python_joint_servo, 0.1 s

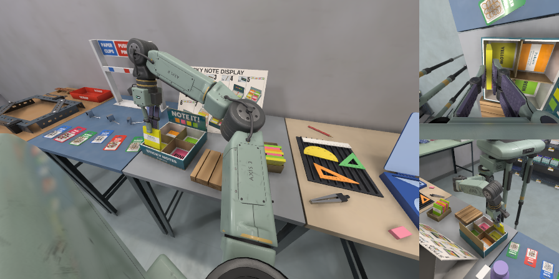R joints -23 108 -74 71 -63 110 3, 453 489 133, -23 -5 -97, 95 18 -24, 10. Torso joints 603. Base. Camera 225 50 443, 62 45 -64, 58 -81 0
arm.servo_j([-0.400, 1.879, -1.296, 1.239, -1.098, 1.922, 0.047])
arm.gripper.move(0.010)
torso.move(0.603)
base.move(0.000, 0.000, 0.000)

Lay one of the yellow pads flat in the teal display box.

arm.servo_j([-0.367, 1.862, -1.351, 1.318, -1.083, 1.844, 0.057])
arm.gripper.move(0.007)
